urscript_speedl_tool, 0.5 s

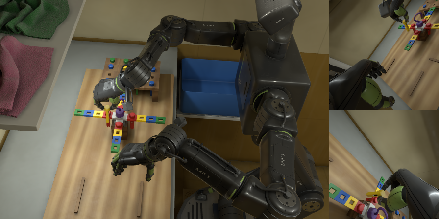R -140 951 1039, 0 95 31, -100 -2 5, 8, tips 15 30 124, 15 62 125, 6 45 65, -10 42 58, -22 41 53. L -27 931 749, 0 100 -2, 89 -1 -46, 66, tips 15 -6 124, 21 -87 125, 4 -87 125, -13 -87 121, -27 -87 110. Base. Camera 1161, 4 67 74, 100 -6 0

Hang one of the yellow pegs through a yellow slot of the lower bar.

speedl(in_tool([0.055, -0.064, 0.014, 0.00, 0.02, 0.00]), a=5) # right
rq_move(255) # right
set_thumb([-0.002, -0.006, 0.002]) # right
set_index([0.000, 0.005, 0.002]) # right
set_middle([0.000, 0.000, 0.000]) # right
set_ring([0.000, 0.000, 0.002]) # right
set_little([0.000, 0.000, 0.000]) # right
speedl(in_tool([0.001, 0.000, -0.001, 0.00, 0.00, 0.00]), a=5) # left
rq_move(80) # left
set_thumb([0.000, 0.000, 0.000]) # left
set_index([0.000, 0.000, 0.000]) # left
set_middle([0.000, 0.000, 0.000]) # left
set_ring([0.000, 0.000, 0.000]) # left
set_little([0.000, 0.000, 0.000]) # left
set_base([0.000, 0.000, 0.000])
